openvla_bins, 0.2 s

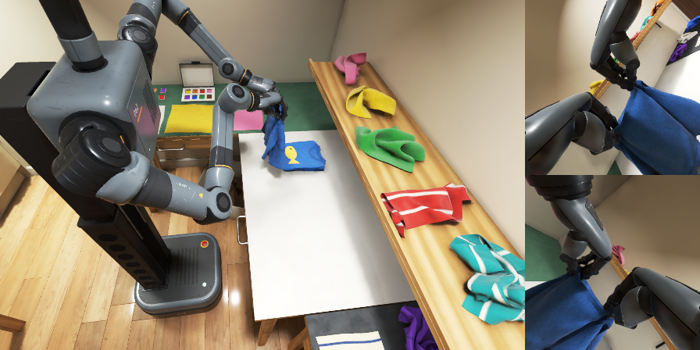R 59 -223 952, 45 51 73, 72 -70 5, 0, tips 13 44 122, 24 49 124, 6 54 126, -13 47 121. L 42 -285 1034, 44 52 73, -85 -2 53, 1, tips 18 -40 123, 24 -58 126, 6 -57 126, -13 -48 121. Base. Camera 1721, 5 -64 -77

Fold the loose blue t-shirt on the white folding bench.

128 128 128 128 128 128 0 128 128 128 128 128 128 128 128 128 128 128 128 128 128 128 128 128 128 0 128 128 128 128 128 128 128 128 128 128 128 128 128 128 128
